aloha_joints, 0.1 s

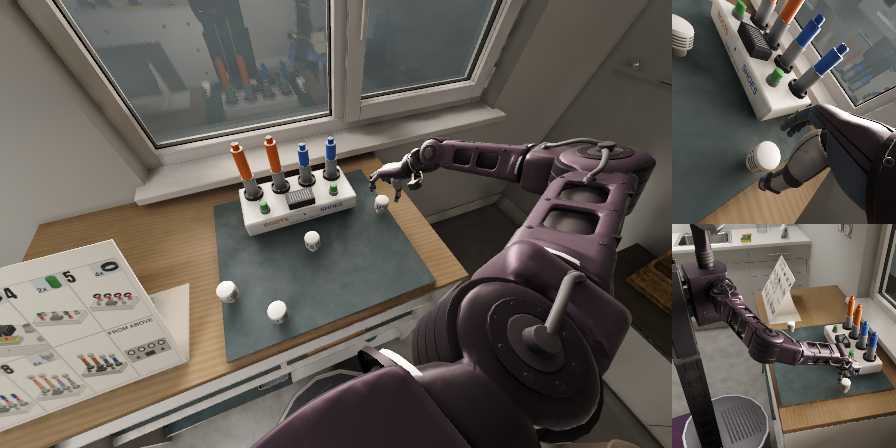R joints 94 90 -117 89 109 -32 -29, 446 -474 94, 0 0 -100, 96 27 0, 65, tips 13 1 104, 20 78 105, 5 78 105, -8 33 56, -18 33 50. Torso joints 659. Base. Head -37 51. Camera 132 -58 594, 49 -37 -79, -60 -80 0
[1.649, 1.565, -2.041, 1.550, 1.903, -0.559, -0.514, 0.80, 0.013, 0.001, 0.104, 0.020, 0.078, 0.105, 0.005, 0.078, 0.105, -0.008, 0.033, 0.056, -0.018, 0.033, 0.050, 0.659, 0.000, 0.000, 0.000, -0.644, 0.896]

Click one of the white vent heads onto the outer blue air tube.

[1.636, 1.553, -2.048, 1.539, 1.919, -0.541, -0.527, 0.72, 0.013, 0.006, 0.104, 0.020, 0.071, 0.105, 0.005, 0.073, 0.105, -0.008, 0.034, 0.056, -0.018, 0.033, 0.049, 0.659, 0.000, 0.000, 0.000, -0.643, 0.896]
